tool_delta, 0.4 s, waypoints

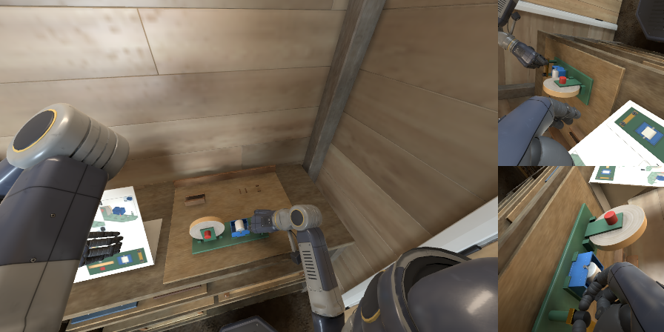R 49 601 322, 4 90 43, -100 5 0, 5, tips 16 32 107, 18 59 109, 7 45 62, -10 43 56, -22 42 50. L -421 458 189, -19 78 60, -97 -24 -1, 96, tips 15 12 123, 21 -106 124, 4 -106 125, -13 -107 122, -28 -104 102. Base. Camera 1513, 0 66 75, 100 0 0

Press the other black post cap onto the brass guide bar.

R498500498500500500495t503515491i504484489m500500500r500500500l501500500 L500500500501500499500 B500500500
